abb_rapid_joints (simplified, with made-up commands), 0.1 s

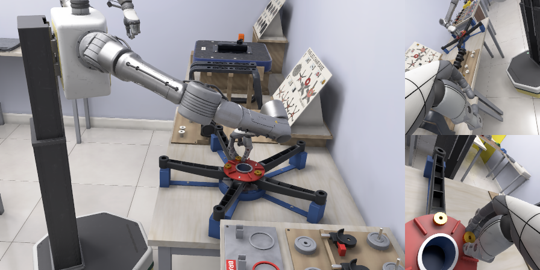R joints 49 70 -70 70 -56 82 59, 526 -397 873, -1 0 -100, -51 86 0, 17, tips 16 33 134, 25 68 135, 7 65 135, -11 47 60. L joints 81 119 -91 103 145 -77 -90, 366 580 1092, 0 0 -100, -17 99 0, 4, tips 17 -36 122, 19 -66 124, 7 -47 80, -11 -43 71. Torso joints 758. Base. Camera -117 -1516 1620, 36 81 -46, 92 -38 4
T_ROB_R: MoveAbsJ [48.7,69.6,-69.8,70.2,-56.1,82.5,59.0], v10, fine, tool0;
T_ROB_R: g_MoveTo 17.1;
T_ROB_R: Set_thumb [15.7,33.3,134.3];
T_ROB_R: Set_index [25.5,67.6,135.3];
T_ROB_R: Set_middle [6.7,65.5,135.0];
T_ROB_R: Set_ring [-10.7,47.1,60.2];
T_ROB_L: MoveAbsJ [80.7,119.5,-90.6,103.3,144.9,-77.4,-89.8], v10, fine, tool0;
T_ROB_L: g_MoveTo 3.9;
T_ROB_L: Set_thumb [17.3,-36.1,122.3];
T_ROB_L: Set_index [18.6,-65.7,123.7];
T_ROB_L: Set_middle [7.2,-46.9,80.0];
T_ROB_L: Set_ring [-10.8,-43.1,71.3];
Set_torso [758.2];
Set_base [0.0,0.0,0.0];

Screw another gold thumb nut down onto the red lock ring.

T_ROB_R: MoveAbsJ [40.6,76.7,-65.7,79.6,-50.0,62.9,79.2], v400, fine, tool0;
T_ROB_R: g_MoveTo 2.1;
T_ROB_R: Set_thumb [15.7,47.4,130.3];
T_ROB_R: Set_index [24.6,61.6,133.3];
T_ROB_R: Set_middle [6.1,59.6,132.4];
T_ROB_L: MoveAbsJ [80.7,119.5,-90.6,103.4,144.8,-77.4,-89.8], v10, fine, tool0;
T_ROB_L: g_MoveTo 3.6;
T_ROB_L: Set_thumb [17.1,-36.0,122.3];
T_ROB_L: Set_index [18.3,-65.3,123.6];
T_ROB_L: Set_middle [7.1,-47.0,80.3];
T_ROB_L: Set_ring [-10.8,-43.3,71.0];
Set_base [-0.2,0.0,0.0];
